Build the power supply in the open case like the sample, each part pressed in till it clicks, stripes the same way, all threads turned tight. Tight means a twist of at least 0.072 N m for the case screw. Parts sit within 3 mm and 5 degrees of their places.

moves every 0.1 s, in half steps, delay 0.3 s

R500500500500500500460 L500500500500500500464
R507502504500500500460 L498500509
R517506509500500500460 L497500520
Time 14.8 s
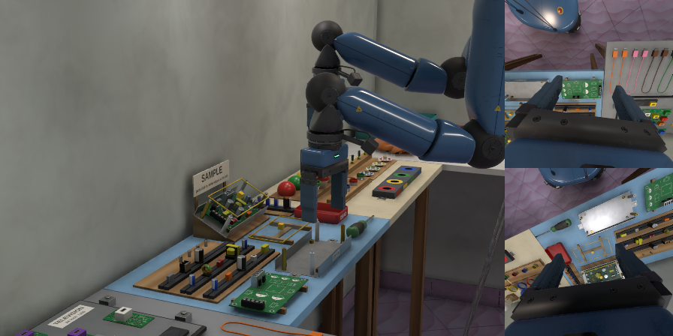C515 R542594696500600500440500420094e618559690 L532612594500600500440500420094e608579600

R535514519500500500460 L493500542500498500500
R543518525500500500473 L488500566500496500500
R528512519 L490500557
L497500526
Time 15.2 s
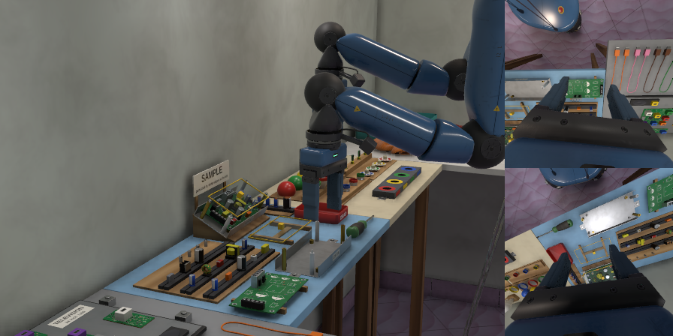C515 R544595697500600500440500420066e620561691 L531613597500600500440500420066e607579600

hold
hold
hold
hold
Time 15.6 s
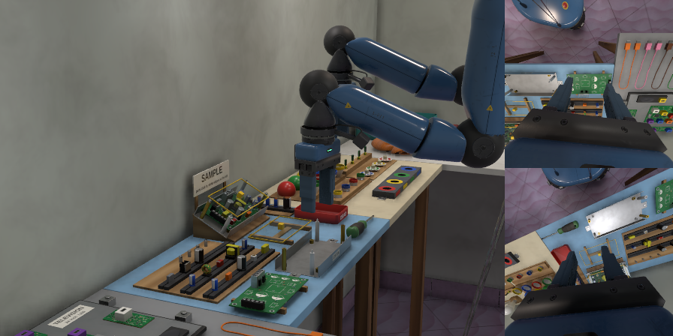C515 R549597701500600500440500420046e625564692 L530613606500600500442500419058e605579600

hold
L501500502
L501500502
R502502499 L501500502
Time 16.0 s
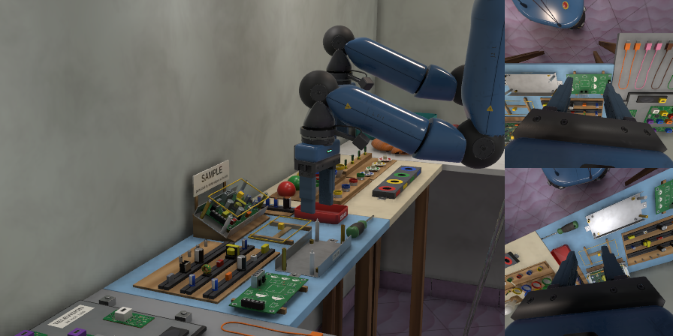C515 R549597700500600500440500420046e625564692 L530613606500600500442500419058e605579600

R511508503 L497500511500498500500
R522520512 L496500528
R540536524 L492500552500498500500
R558550533 L487502575500496500500
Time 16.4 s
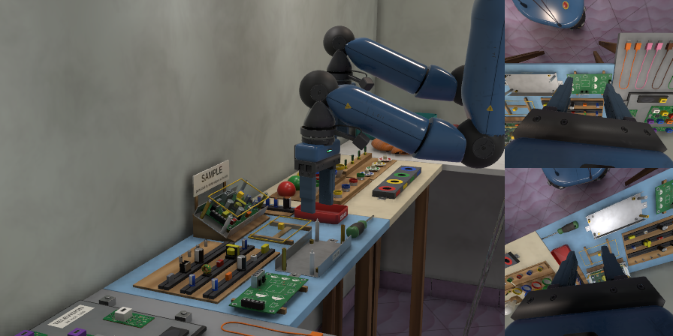C515 R550598700500600500440500420046e625564692 L530613607500600500442500419058e605579600

R571554542 L485502590500494500500
R578548546 L485502596500494500500
R585532548500498500500 L485502590
R589516549500496500500 L485502577502496501500
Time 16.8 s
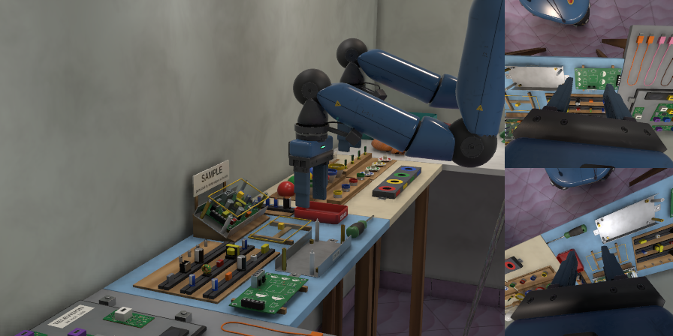C515 R560607706500600500440500420046e634569693 L527614620500600500444500417058e602579601

R592508550500496500500 L489502553502496501500
R594504551 L494500531
R594502551502496499500 L500500513
R592502552 L501500504
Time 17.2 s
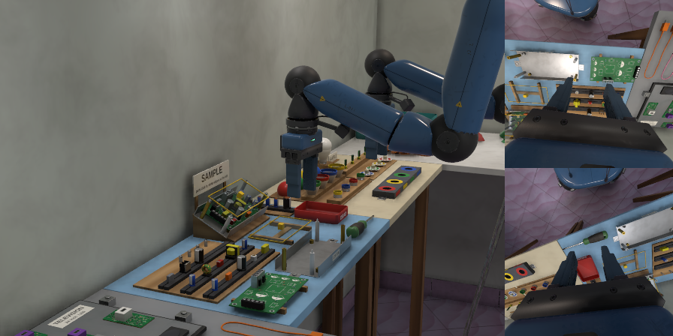C515 R579613717499600499442499419046e650576693 L524614638500600500447500415058e594578606

R592502552499496498500
R592502552499496498500
R591504553502496499500
R591504553
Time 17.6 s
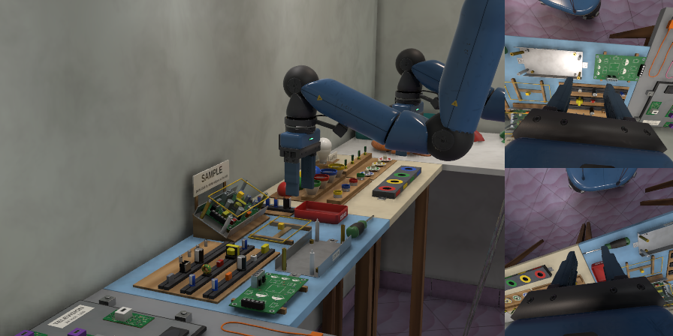C515 R600614729499600500444499417046e665578691 L523614641500600500447500415058e593577608

R586502550501498498500
R575502543501496498500
R553502530
R531500520
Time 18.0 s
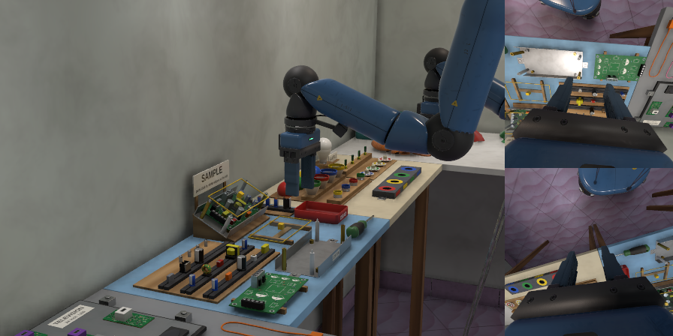C515 R620614740499600499446499416046e674579687 L523614641500600500447500415058e593577608

R514500511
hold
R500500500
hold
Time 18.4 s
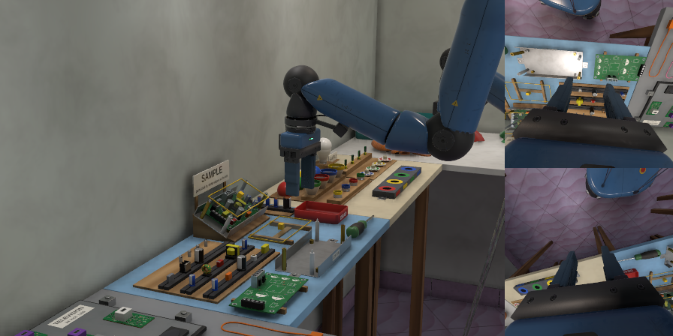C515 R630615746499600500447499415046e675579684 L523614641500600500447500415058e593577608

hold
B504500501
B510501504
L498500501 B516501507
B522502508
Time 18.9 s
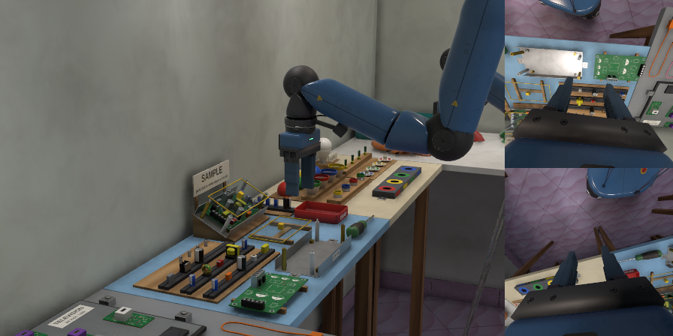C515 R630615747500600500447500415046e675579684 L523614641500600500447500415058e593577608

B527502510
B531503512
B534503513
B535503513
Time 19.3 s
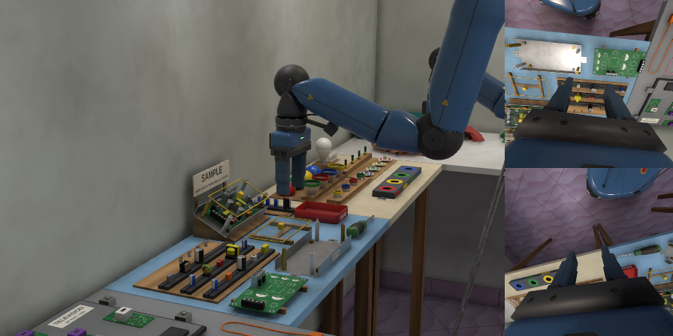C515 R621615750499600500449500414046e669579688 L517614642499600500449500414058e588577610

B535503513
B534503513
B532503513
B529503512
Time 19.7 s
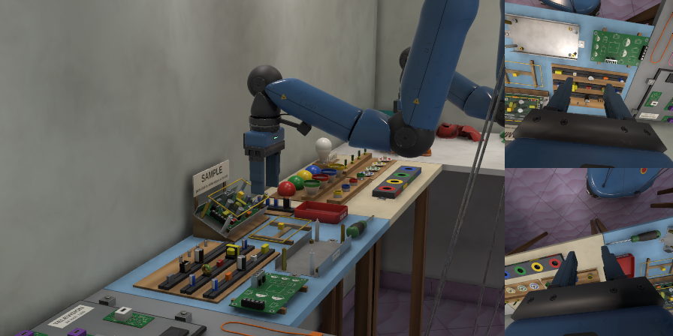C515 R603615757500600500453500412046e654579696 L503614645500600500453500412058e576577615

B526502510
B521501508
B515501505
B508501503
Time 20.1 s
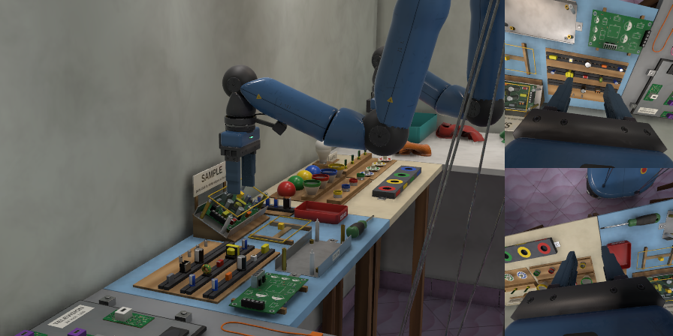C515 R586615762500600500456500410046e639579704 L490615646500600500456500410058e564577619

hold
hold
hold
hold
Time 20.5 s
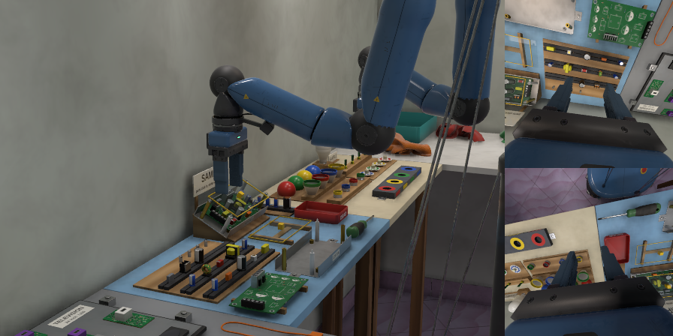C515 R579615764500600500457500410046e631579707 L485615647500600500457500410058e558577622

hold
hold
hold
hold
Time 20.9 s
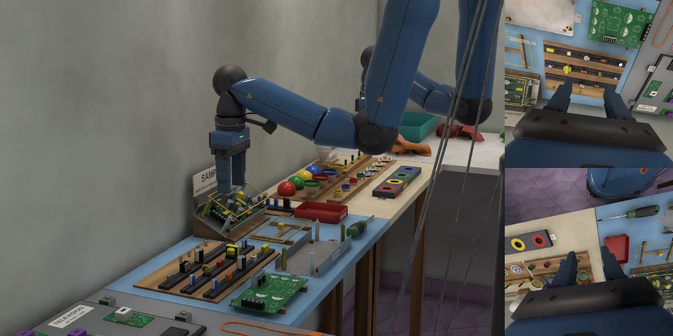C515 R580615763500600500457500410046e632579707 L486614646500600500457500410058e559577621

hold
hold
R500504500 L500504500
R500518500e500518500 L500518500e500518500
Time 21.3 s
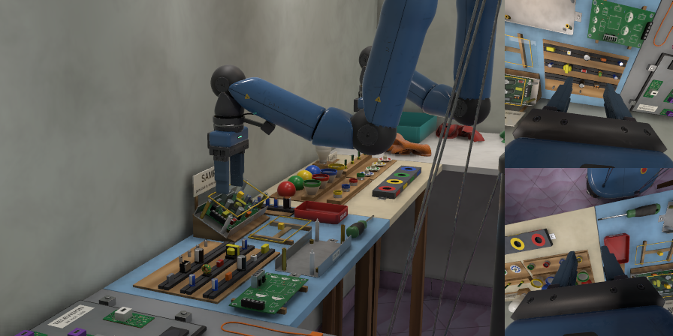C515 R579615764500600500457500410046e632579707 L485614647500600500457500410058e558577622

R500534500e500536500 L500534500e500536500
R500546500e500544500 L500546500e502544500
R500550500e502542498 L500550500e502542500
R500548500e502540498 L500548500e502542500
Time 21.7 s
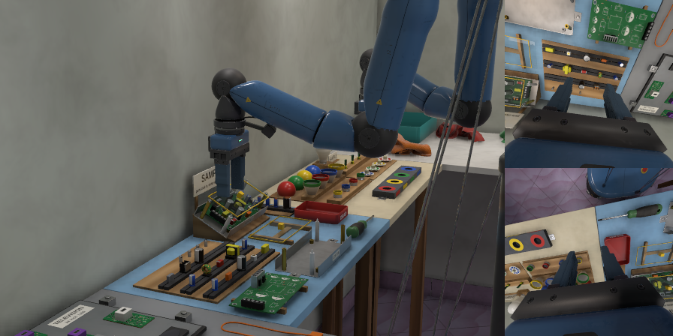C515 R580618764500600500457500410046e632580707 L486617646500600500457500410058e559578621

R500542500e500540500 L500542500e500540500
R500538500e500540500 L500538500e500540500
R500536500e500540500 L500536500e500540500
R500536500e500540500 L500536500e500540500
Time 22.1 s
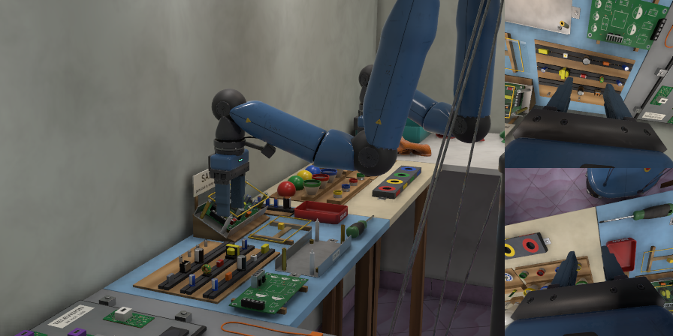C515 R580629764500600500457500410046e632590707 L485628647500600500457500410058e559588621

R500532500e498540502 L500532500e498540500
R500520500e496534503 L500520500e496534501
hold
hold
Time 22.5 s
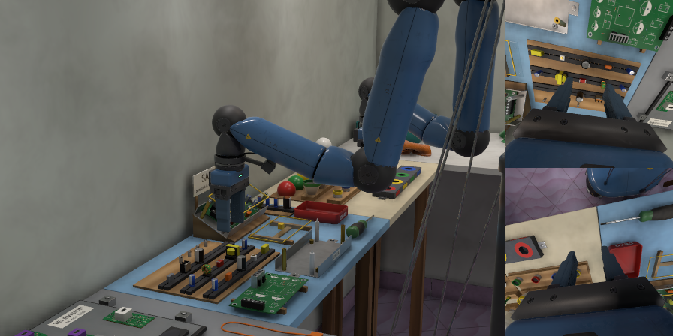C515 R580637764500600500457500410046e632599707 L485637647500600500457500410058e559597621

hold
hold
L508504490
L517508479
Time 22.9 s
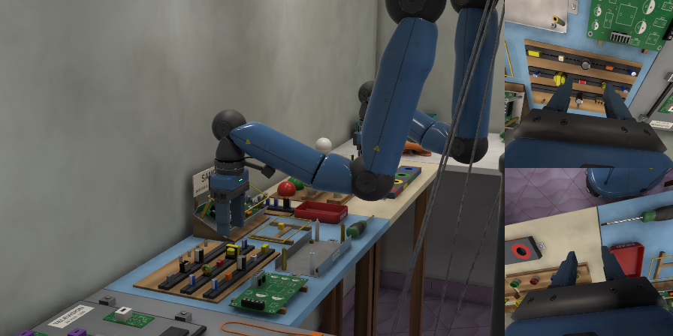C515 R580639764500600500457500410046e631603707 L485638647500600500457500410058e558601622

L530516460
L541522442500498500500
L549524433
L550526435500498500500
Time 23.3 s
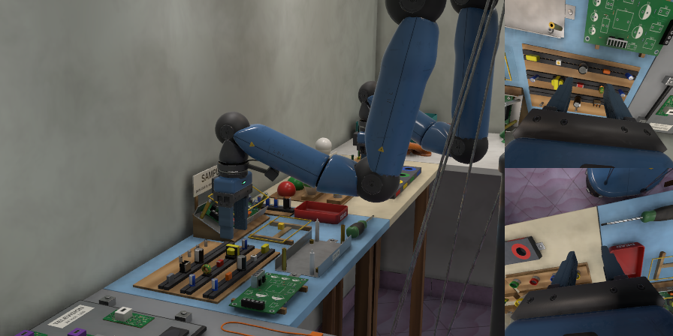C515 R580639764500600500457500410046e632603707 L488640643500600500457500410058e561602620

L539530446
L528534463
L515532481
L505526493
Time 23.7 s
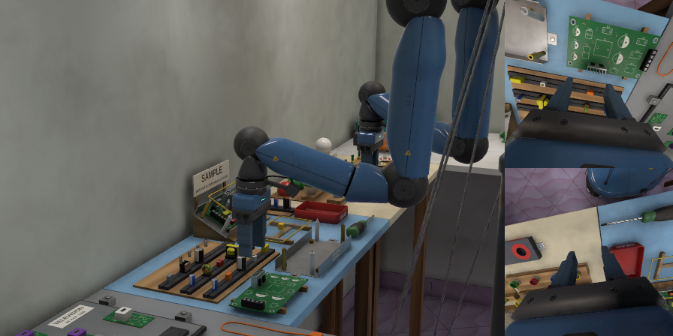C515 R580639764500600500457500410046e632603707 L498645629500600501459501409058e574603616

L500514498
L500506500
hold
hold
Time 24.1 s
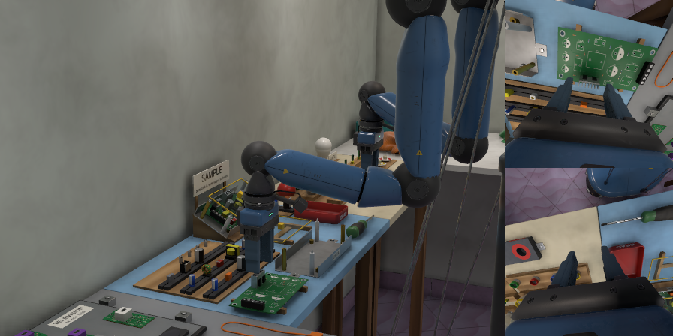C515 R580639764500600500457500410046e632603707 L501652625500600500459500409058e580603615

hold
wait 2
L498512500
L498526500
L500530500
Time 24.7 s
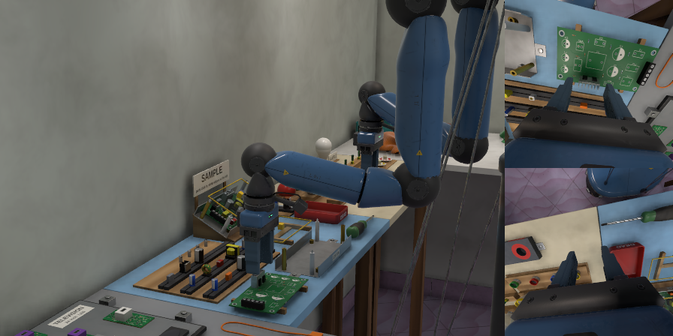C515 R580639764500600500457500410046e632603707 L501652625500600500459500409058e580603615

L500526498
L500516498
L500504500
hold
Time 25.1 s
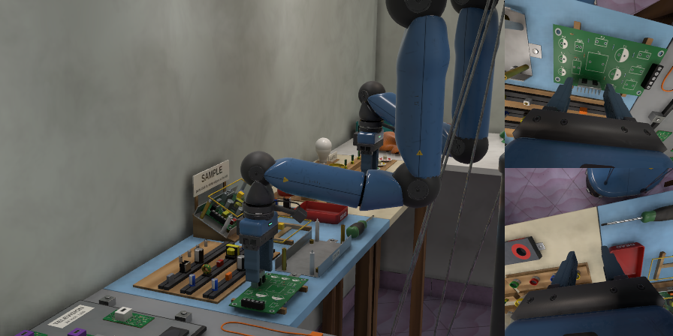C515 R580639764500600500457500410046e632603707 L501657626500600500459500409058e580603615

L500500500498500500460
L500500500498500500460
L500500500500500500460
hold
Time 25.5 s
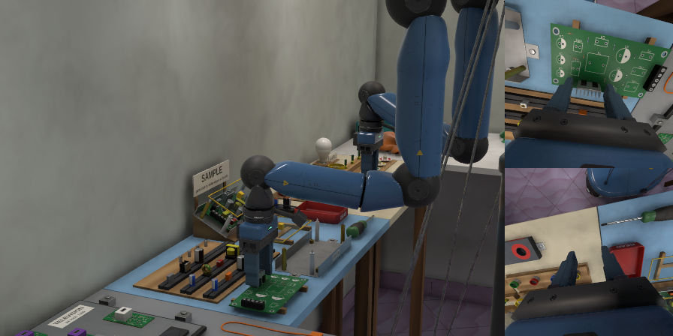C515 R580639764500600500457500410046e632603707 L501659625500600500459500409058e580603615

L500500500500500500460
L500500500500500500460
L500500500500500500490
L500500500500500500490
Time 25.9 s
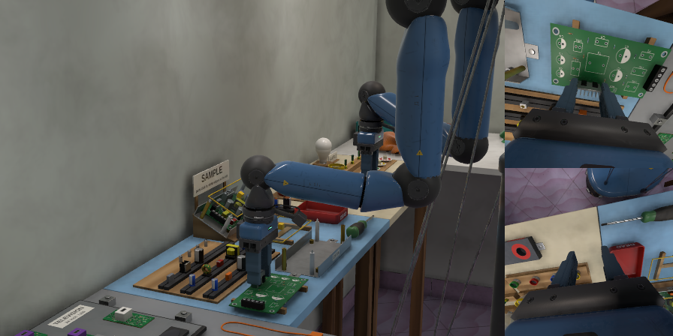C515 R580639764500600500457500410046e632603707 L501659625500600500459500409042e580603615

L500500500500500500490
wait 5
L500488500
L500472500
L502450502
L506434509
L513436528
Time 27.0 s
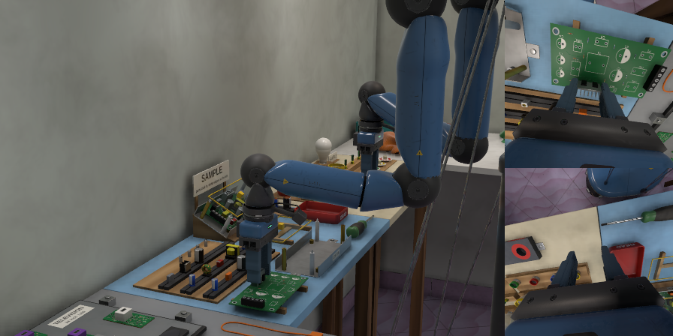C515 R580639764500600500457500410046e632603707 L501657625500600500459500409041e580603615

L523450549
L531474564
L535492571
L537498575
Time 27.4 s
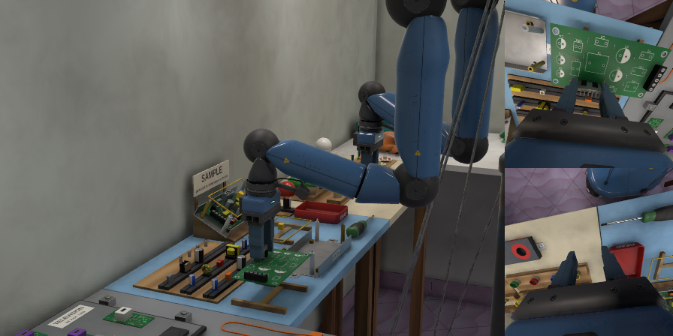C515 R580639764500600500457500410046e632603707 L503644630499600500459499409041e580603615

L538500577
L537502575502502500500
L537502575
L537500575500502498500
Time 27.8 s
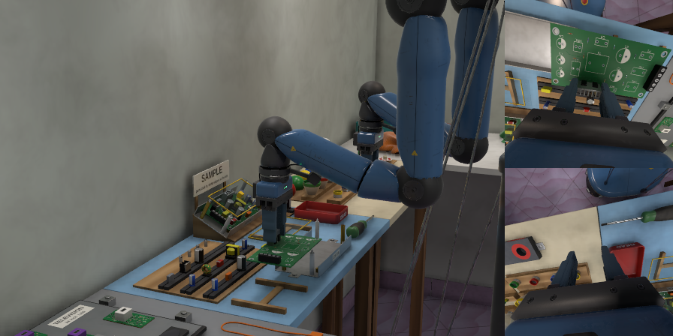C515 R580639764500600500457500410046e632603707 L511642646500600499459499409041e581603613

L538500577
L536500577
L535500575
L534502569
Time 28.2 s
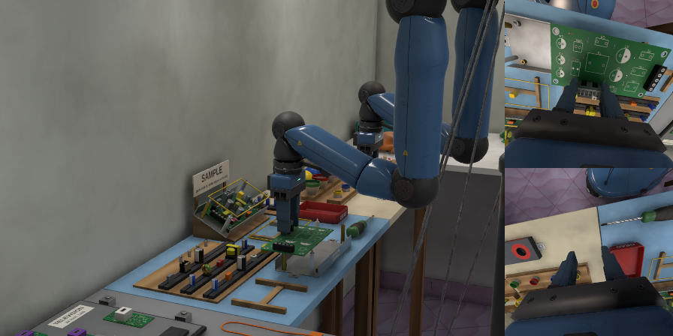C515 R580639764500600500457500410046e632603707 L519642662500600499457499410041e579603613

L529502560
L520506545502502502500
L513516530
L507528515503500504500
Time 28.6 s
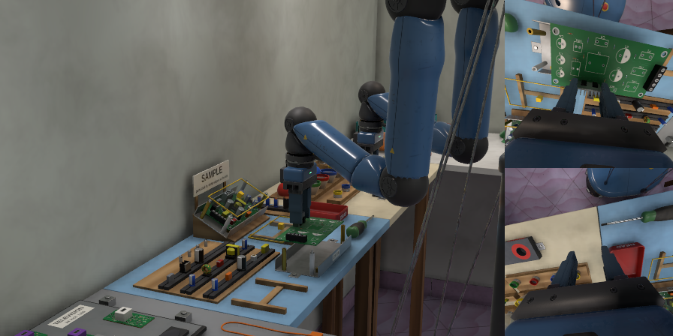C515 R580639764500600500457500410046e632603707 L526642678500600499457499410041e574603617

L503538504503500506500
L500536500503500506500
L500528500
L500514500500500502500
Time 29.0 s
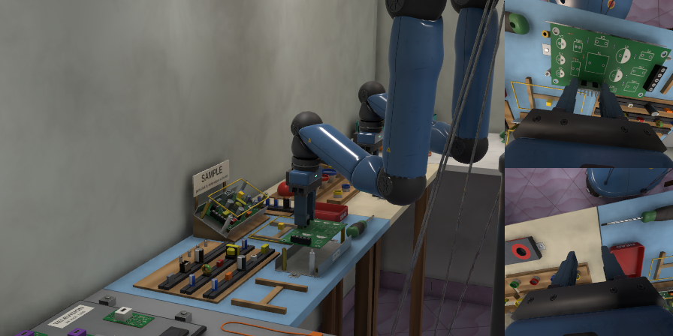C515 R580639764500600500457500410046e632603707 L529647684498600501457500410041e574603619

hold
hold
hold
hold
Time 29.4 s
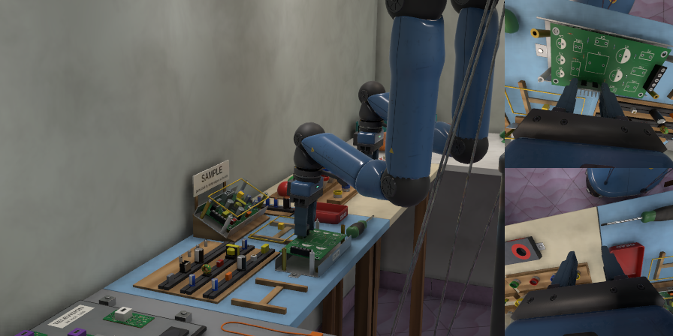C515 R580639764500600500457500410046e632603707 L529652684495600502457499410041e575603617

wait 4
L502504500
L502510500500498500500
L502510500
L502506498
L502504498498500498500
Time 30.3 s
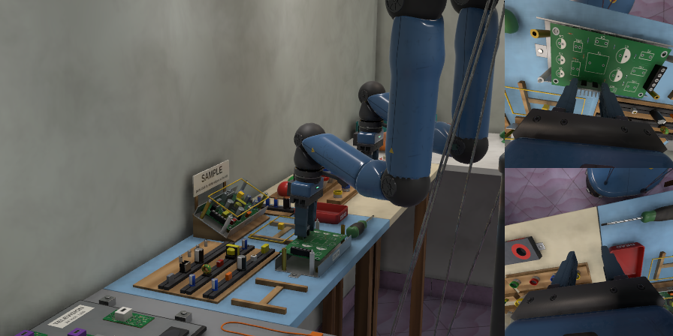C515 R580639764500600500457500410046e632603707 L529653684495600502457499410041e575603617

L500504500497500496500
L500504500499500496500
L500504500499500496500
L500506500497500496500
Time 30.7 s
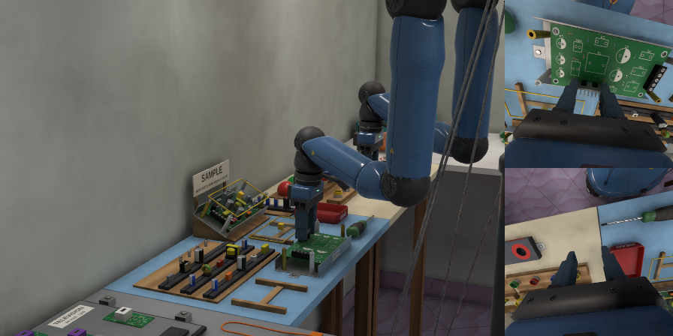C515 R580639764500600500457500410046e632603707 L529655684496600501457499410041e575603616

L498508500497500496500
L498510500
L500512500
L500510500
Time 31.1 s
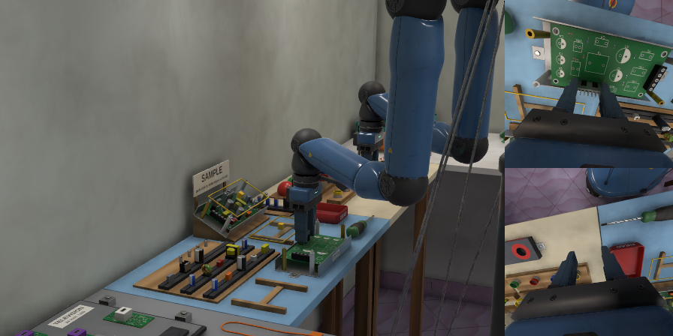C515 R580639764500600500457500410046e632603707 L529656684499600500457499410041e574603618

L500506500
L500502500
hold
L500502500500500500500
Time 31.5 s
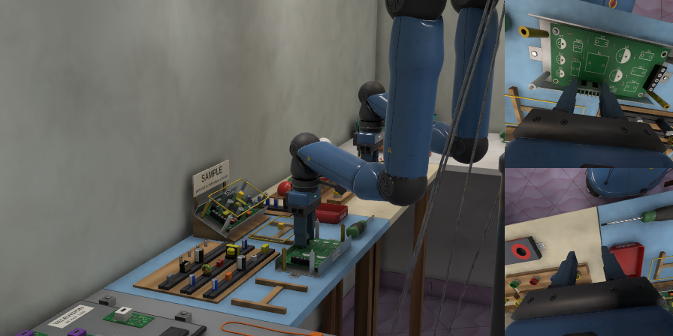C515 R580639764500600500457500410046e632603707 L529659684499600500457500410041e574603618

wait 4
L500502498500500500511
hold
hold
L500502500
hold
hold
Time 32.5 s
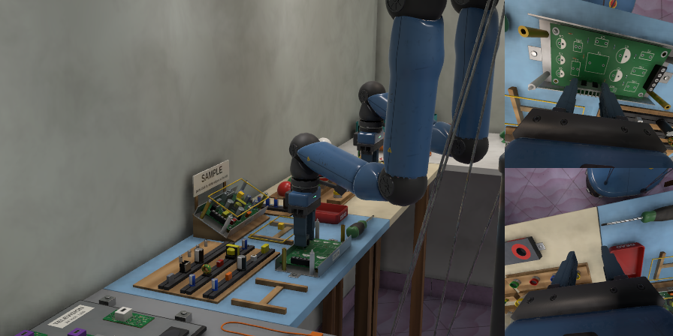C515 R580639764500600500457500410046e632603707 L529659684500600500457500410044e574603618

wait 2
L500488500
L500472500
L500456500
L498450498
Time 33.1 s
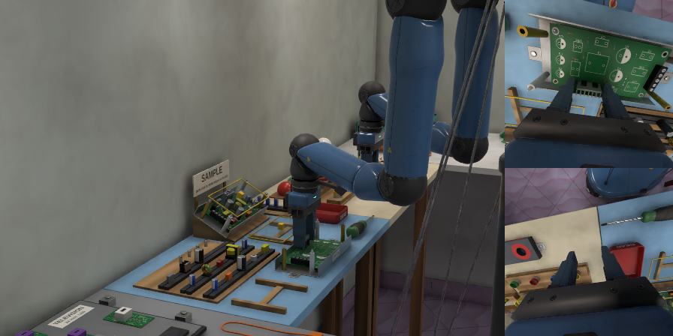C515 R580639764500600500457500410046e632603707 L529659684500600500457500410052e574603618

L485458495
L468472491500500500468
L445486485
L428496480
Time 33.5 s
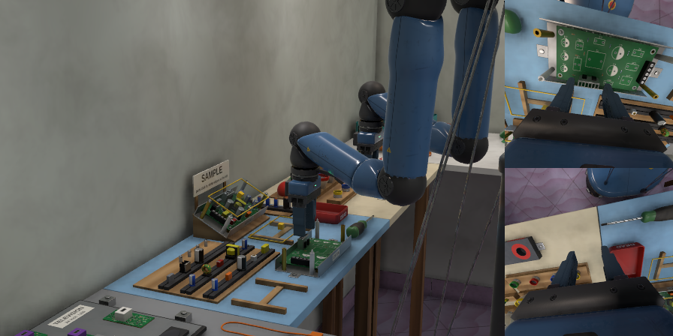C515 R580639764500600500457500410046e632603707 L529651684500600500457500410052e574603619

L415498476
L406498474
L402498472
L402498472
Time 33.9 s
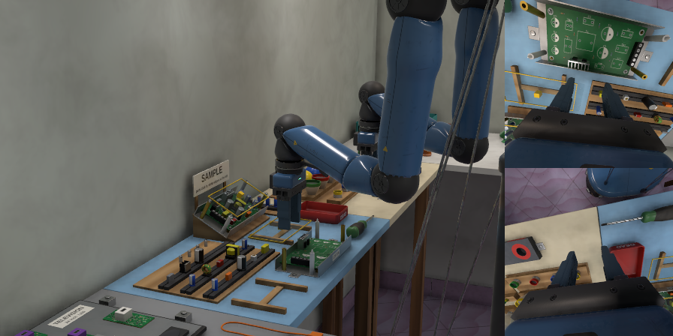C515 R580639764500600500457500410046e632603707 L517647681500600500457500410052e570603622

L402498474
L402500474
L402498472
L402498472500502500500
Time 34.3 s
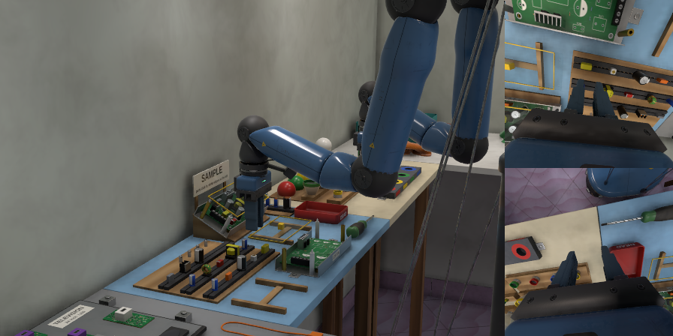C515 R580639764500600500457500410046e632603707 L496647675500600500457500410020e559601628

L404498474
L410504475
L430526480
L453544488
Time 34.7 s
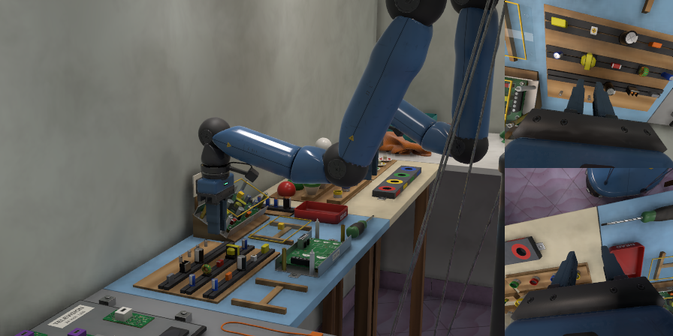C515 R580639764500600500457500410046e632603707 L474647668501600500457500410020e544596632

L477542494
L494530499
L502516500
hold
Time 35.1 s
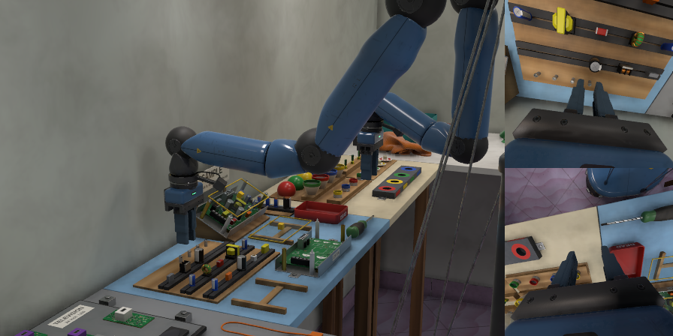C515 R580639764500600500457500410046e632603707 L458652664501600500456501410020e531589634

hold
hold
hold
hold
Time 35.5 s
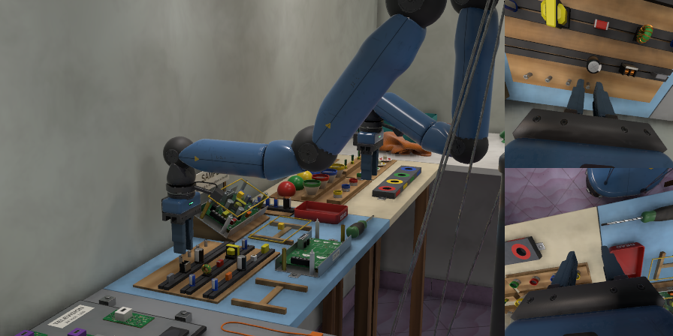C515 R580639764500600500457500410046e632603707 L457656664500600500456500410020e531589634

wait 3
L500508500
L500516500
L498518500
L500516500
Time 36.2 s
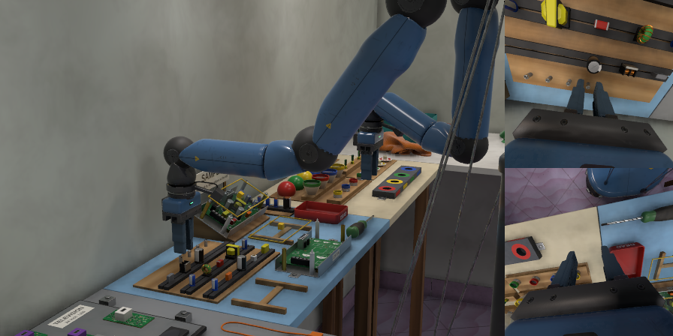C515 R580639764500600500457500410046e632603707 L457657664500600500457500410020e531589634

L500510500
hold
hold
L500498500500500500480
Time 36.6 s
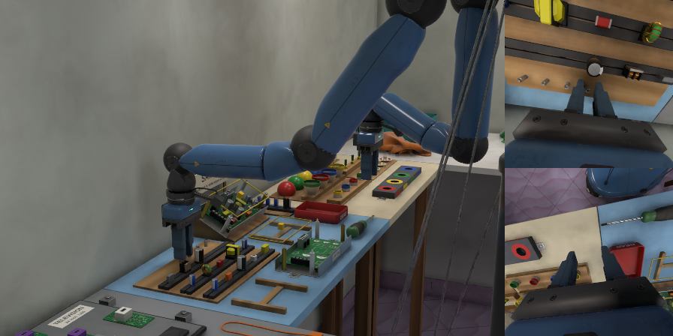C515 R580639764500600500457500410046e632603707 L457660664500600500457500410020e530589634

hold
hold
hold
hold
hold
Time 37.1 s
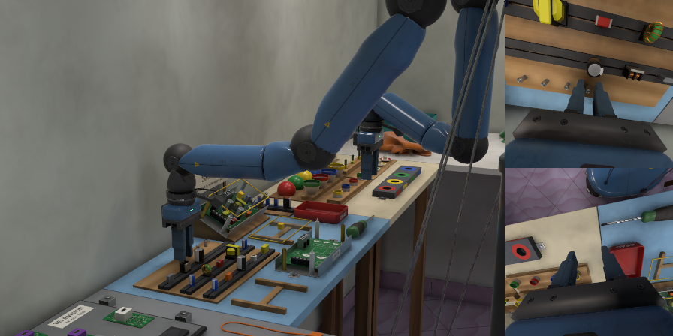C515 R580639764500600500457500410046e632603707 L457660664500600500457500410013e530588634

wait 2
L502488500
L502472500
L505450503
L514434508
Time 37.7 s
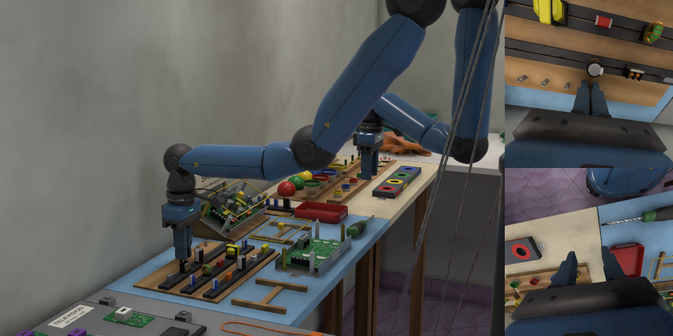C515 R580639764500600500457500410046e632603707 L457660664500600500457500410008e530588634

L542444517502502500500
L572466528502504498500
L589486535502506498500
L594496539504506497500
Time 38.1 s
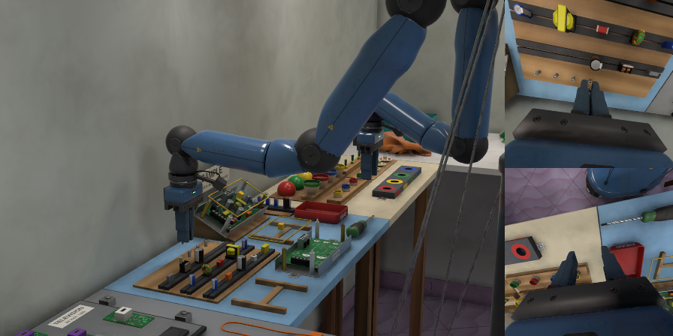C515 R580639764500600500457500410046e632603707 L459649665500600501456500410008e532590634

L594500541504506497500
L594502541504506497500
L594502539504506497500
L594500539506506497500
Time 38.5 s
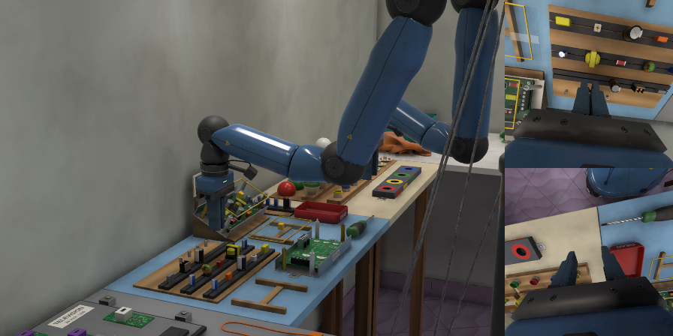C515 R580639764500600500457500410046e632603707 L479645673501600503453503412008e545596632

L594500539506506497500
L594500539504506497500
L594500539504506497500
L592500539504506497500
